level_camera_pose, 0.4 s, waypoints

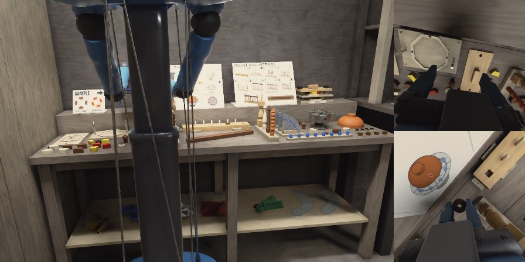R -188 349 1677, 15 96 24, 84 0 -54, 28. L -425 293 1625, 0 100 0, 100 0 9, 94. Base. Camera 478, -1 27 96, 100 3 0
R453587669515596524584500446028 L394573656500600500600500509094 B500500500

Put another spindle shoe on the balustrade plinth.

R471582667508596527596500471000
